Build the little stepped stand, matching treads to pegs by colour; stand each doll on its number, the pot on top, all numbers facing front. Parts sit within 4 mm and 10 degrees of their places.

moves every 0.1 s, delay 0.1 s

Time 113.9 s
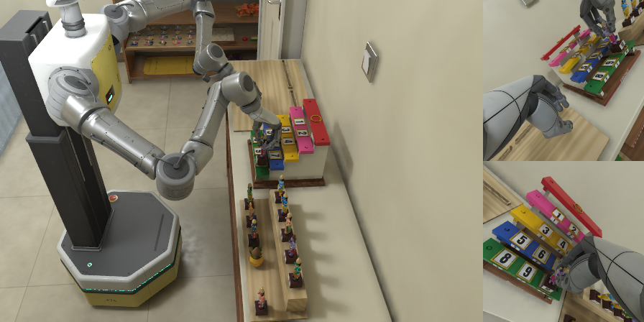C543 R522723508490599487599510501007t517539634i525563636m507562635r489557632e458693439 L509734574520598493409521535027t515471634i525428635m506427635r489427631e457664671

R496500496506500495500t500512496
R492501491509500492500t500511496
R491501489510500491500t500511496
R492502492508500493500t500512496
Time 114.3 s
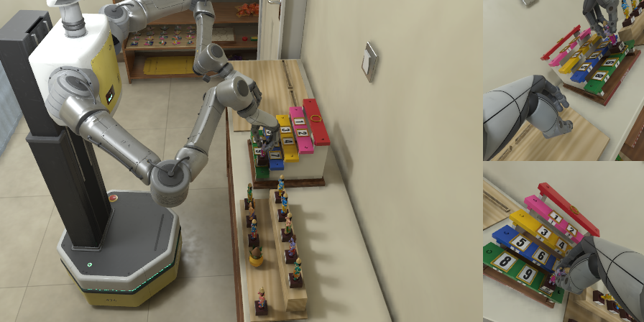C543 R521723507498600496600502502008t517539634i525563636m507562635r489557632e454696436 L509734574520598493409521535027t515471634i525428635m506427635r489427631e457664671

Rt500512497m499496499
Rt500512497
Rt500512497
Rt500512496
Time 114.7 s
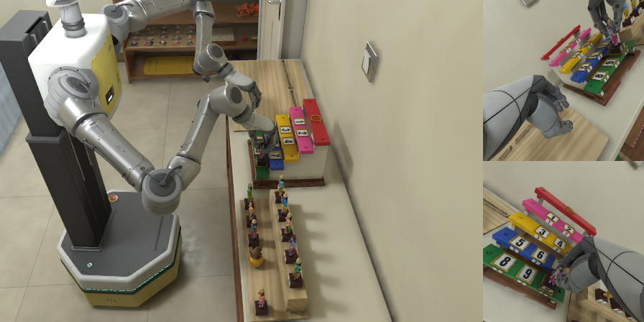C543 R520724506502600501600498502007t517539635i525563636m506562636r489557632e449699431 L509734574520598493409521534027t515471634i525428635m506427635r489427631e457664671

Rt500512496
Rt500509497i499494498m500497499
R499498500t500503499i500498499m500499499
Rt500499500i500501500m500501500
Rr500501500
Rt500499500i500501500m500501500r500502500
